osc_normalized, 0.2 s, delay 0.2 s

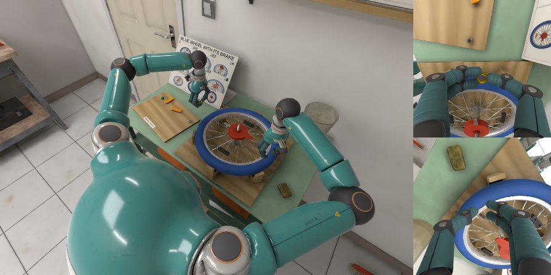R 490 -124 156, -1 0 -100, -77 64 1, 13, tips 0 -16 146, 12 15 147, -12 14 147. L 525 289 147, 1 -1 -100, 100 0 1, 10, tips 0 16 129, 12 -8 130, -12 -13 131. Base. Camera -11 -248 820, 46 42 -78, 68 -74 0

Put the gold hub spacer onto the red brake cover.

[0.000, 0.000, 0.000, 0.000, 0.000, 0.000, 0.79, 0.000, 0.000, 0.000, 0.000, 0.000, 0.000, 0.000, 0.000, 0.000, -0.011, -0.322, 0.106, 0.000, 0.000, 0.000, 1.00, 0.000, 0.000, 0.000, 0.000, 0.000, 0.000, 0.000, 0.000, 0.000, 0.000, 0.000, 0.000]
